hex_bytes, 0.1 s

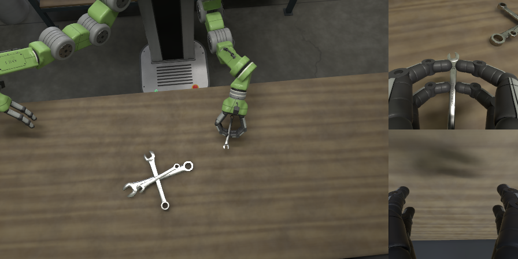R -667 1045 346, 3 94 -34, 100 0 9, 126, tips 18 -74 147, 18 74 147, -18 74 147, -18 -74 147. L 135 1081 309, -16 59 -79, -98 0 20, 4, tips 18 10 131, 18 -10 131, -18 -11 131, -18 10 131. Camera 1153, 0 96 30, 100 -1 0

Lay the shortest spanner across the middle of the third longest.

8008008008008008000008008008008008008008008008008008008008788DA8AB86E7F57B8F7C8008008008008008008008067F08008007F4
